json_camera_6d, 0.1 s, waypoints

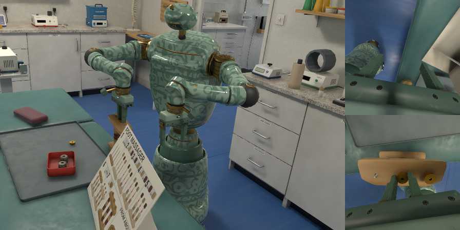R -230 16 1490, -9 92 37, -64 -34 69, 25. L 1 97 1287, -7 93 36, -82 15 -55, 88. Base. Camera 1463, 8 -92 -37
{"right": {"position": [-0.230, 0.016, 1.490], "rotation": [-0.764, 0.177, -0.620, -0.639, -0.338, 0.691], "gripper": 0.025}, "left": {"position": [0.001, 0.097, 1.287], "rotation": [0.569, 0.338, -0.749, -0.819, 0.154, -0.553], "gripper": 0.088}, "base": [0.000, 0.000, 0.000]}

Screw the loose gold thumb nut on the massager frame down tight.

{"right": {"position": [-0.230, 0.016, 1.490], "rotation": [-0.995, -0.088, -0.038, -0.003, -0.374, 0.928], "gripper": 0.016}, "left": {"position": [0.001, 0.097, 1.287], "rotation": [0.566, 0.340, -0.751, -0.821, 0.153, -0.550], "gripper": 0.088}, "base": [0.000, 0.000, 0.000]}
